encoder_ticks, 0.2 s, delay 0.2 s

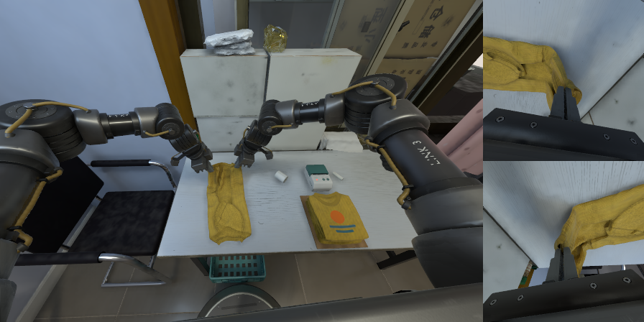R joints 99 14 -116 86 -43 5 78, 612 -35 137, 19 36 -91, -98 9 -17, 4. L joints 95 19 -107 89 -56 1 72, 602 81 133, 18 -28 -94, 98 5 17, 2. Torso joints 702. Base. Camera 131 -7 650, 70 -7 -71, -9 -100 0
3173,2210,729,3031,1561,2106,2941,4,3129,2269,833,3059,1412,2055,2867,2,702,0,0,2048

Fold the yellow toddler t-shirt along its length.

3199,2239,750,3182,1528,2005,3023,6,3142,2302,854,3212,1387,1965,2969,0,702,0,0,2048
